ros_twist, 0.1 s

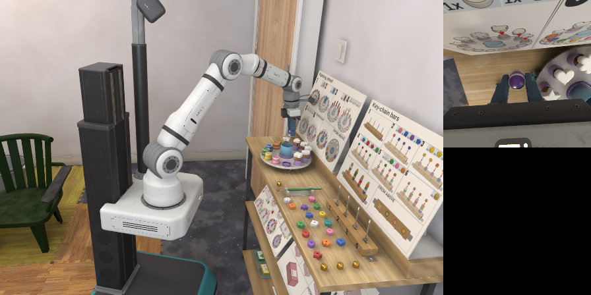R 526 475 82, 10 3 -99, 30 -95 0, 27. Base. Camera 473 -1038 655, -16 90 -41, 98 18 2

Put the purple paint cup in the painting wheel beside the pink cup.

twist: {linear: {x: -0.010, y: -0.187, z: 0.084}, angular: {x: 0.00, y: 0.00, z: 0.00}}
gripper: {position: 0.024}
cmd_vel: {linear: {x: 0.000, y: 0.000}, angular: {z: 0.00}}
